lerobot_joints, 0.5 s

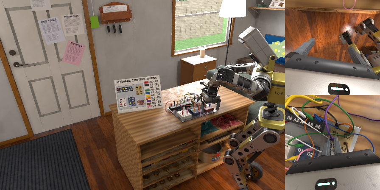R joints 69 34 -95 107 33 -78 90, 497 -118 72, 57 -7 -82, -13 -99 0, 11. L joints -49 138 39 130 -78 57 -155, 331 190 169, 0 0 -100, -72 -70 0, 110. Torso joints 360. Base. Camera 78 1572 990, 46 -77 -45, -87 -49 -5
{"right_j1.pos": 69.2, "right_j2.pos": 33.8, "right_j3.pos": -94.7, "right_j4.pos": 106.9, "right_j5.pos": 32.6, "right_j6.pos": -77.7, "right_j7.pos": 90.1, "right_grip.pos": 10, "left_j1.pos": -48.8, "left_j2.pos": 137.8, "left_j3.pos": 38.9, "left_j4.pos": 130.4, "left_j5.pos": -78.3, "left_j6.pos": 56.7, "left_j7.pos": -154.5, "left_grip.pos": 100, "t1.pos": 360.4, "forward.pos": 0.0, "left.pos": 0.0, "turn_left.pos": 0.0}

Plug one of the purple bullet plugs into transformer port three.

{"right_j1.pos": 68.9, "right_j2.pos": 33.2, "right_j3.pos": -96.7, "right_j4.pos": 105.0, "right_j5.pos": 31.7, "right_j6.pos": -75.6, "right_j7.pos": 91.2, "right_grip.pos": 0, "left_j1.pos": -48.7, "left_j2.pos": 137.8, "left_j3.pos": 39.0, "left_j4.pos": 130.1, "left_j5.pos": -78.0, "left_j6.pos": 56.8, "left_j7.pos": -154.8, "left_grip.pos": 100, "t1.pos": 359.3, "forward.pos": 0.0, "left.pos": 0.1, "turn_left.pos": 0.0}
